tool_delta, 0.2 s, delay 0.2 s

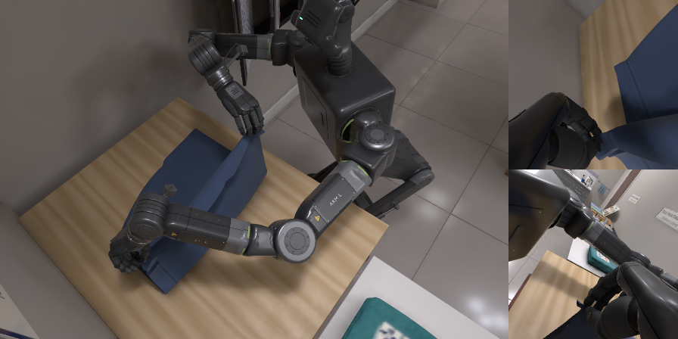R -44 704 650, 22 96 -19, 61 -29 -74, 0, tips 15 45 121, 21 58 126, 4 56 125, -13 52 122, -27 53 109. L -333 806 315, 6 96 -27, 96 -13 -25, 0, tips 17 -46 121, 20 -59 126, 3 -54 124, -12 -50 122, -27 -52 109. Base. Camera 1110, -5 81 58, 100 6 0

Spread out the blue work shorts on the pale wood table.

R498492496499500500500t504520490i499483493m501492496r500500500l500501500 L501497496500500500500t502480490i500519492m501506497r500500500l500500500 B500500500
